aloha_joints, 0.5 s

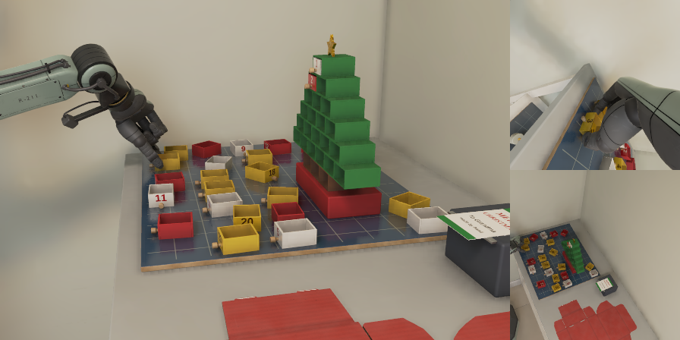R joints -13 -7 110 30 -67 -87, 502 190 35, 50 -3 -87, 6 100 0, 25, tips 19 25 149, 20 85 151, 8 52 89, -13 48 80. Torso joints 723. Base. Camera 460 -938 363, 22 93 -31, 97 -23 -1
[-0.227, -0.130, 1.911, 0.531, -1.165, -1.516, 0.21, 0.019, 0.025, 0.149, 0.020, 0.085, 0.151, 0.008, 0.052, 0.089, -0.013, 0.048, 0.080, 0.723, 0.000, 0.000, 0.000]

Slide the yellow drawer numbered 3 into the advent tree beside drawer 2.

[-0.227, -0.127, 1.948, 0.522, -1.201, -1.494, 0.08, 0.020, 0.036, 0.146, 0.021, 0.073, 0.148, 0.008, 0.052, 0.083, -0.013, 0.048, 0.073, 0.723, 0.000, 0.000, 0.000]
